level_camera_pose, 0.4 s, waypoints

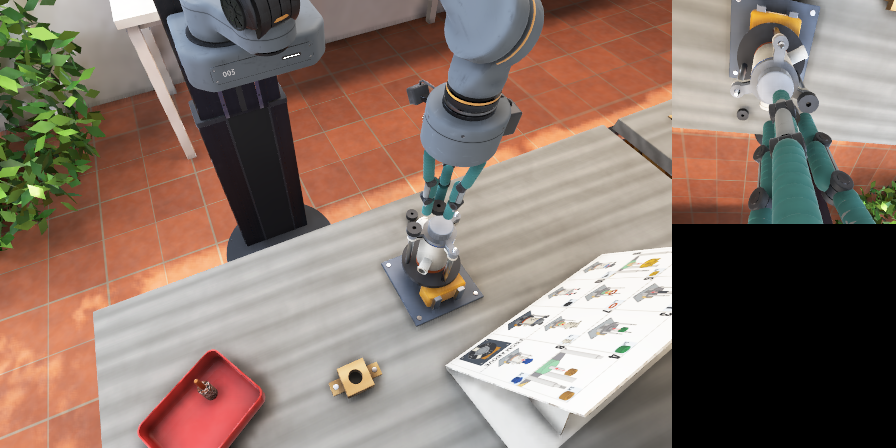R 145 515 401, -1 100 1, -26 0 -97, 23. Base. Camera 1581, -3 81 58, 100 4 0
R536629350499600501474500403023 B500500500

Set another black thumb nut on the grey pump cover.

R544631339500600500474500403015
